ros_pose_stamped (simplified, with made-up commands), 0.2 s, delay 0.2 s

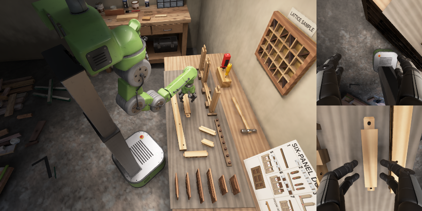R 463 -180 80, 0 1 -100, -76 65 0, 52, tips 19 -34 147, 18 34 147, -18 34 147, -18 -34 147. L 424 311 233, 0 1 -100, 0 -100 -1, 126, tips 18 74 147, 18 -74 147, -18 -74 147, -18 74 147. Base. Camera -144 -669 989, 36 51 -78, 76 -65 -8
right_pose: {position: {x: 0.4634, y: -0.1803, z: 0.0797}, orientation: {x: -0.421, y: 0.907, z: 0.003, w: 0.001}}
right_gripper: {position: 0.0518}
right_thumb: {thumb_x: 0.0186, thumb_y: -0.0338, thumb_z: 0.1469}
right_index: {index_x: 0.0184, index_y: 0.0339, index_z: 0.1468}
right_middle: {middle_x: -0.0184, middle_y: 0.0338, middle_z: 0.1467}
right_ring: {ring_x: -0.0184, ring_y: -0.0336, ring_z: 0.1468}
left_pose: {position: {x: 0.4236, y: 0.3106, z: 0.2328}, orientation: {x: -1.000, y: 0.001, z: -0.001, w: 0.003}}
left_gripper: {position: 0.1261}
left_thumb: {thumb_x: 0.0184, thumb_y: 0.0740, thumb_z: 0.1466}
left_index: {index_x: 0.0184, index_y: -0.0741, index_z: 0.1465}
left_middle: {middle_x: -0.0184, middle_y: -0.0741, middle_z: 0.1465}
left_ring: {ring_x: -0.0184, ring_y: 0.0741, ring_z: 0.1465}
base: {forward: 0.0000, left: 0.0000, turn_left: 0.000}

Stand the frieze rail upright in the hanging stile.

right_pose: {position: {x: 0.4660, y: -0.1767, z: 0.0792}, orientation: {x: -0.421, y: 0.907, z: 0.001, w: -0.002}}
right_thumb: {thumb_x: 0.0185, thumb_y: -0.0337, thumb_z: 0.1472}
right_index: {index_x: 0.0184, index_y: 0.0342, index_z: 0.1471}
right_middle: {middle_x: -0.0184, middle_y: 0.0341, middle_z: 0.1470}
right_ring: {ring_x: -0.0184, ring_y: -0.0338, ring_z: 0.1469}
left_pose: {position: {x: 0.4266, y: 0.3148, z: 0.2304}, orientation: {x: -1.000, y: 0.000, z: 0.001, w: 0.000}}
base: {forward: -0.0051, left: -0.0071, turn_left: 0.000}
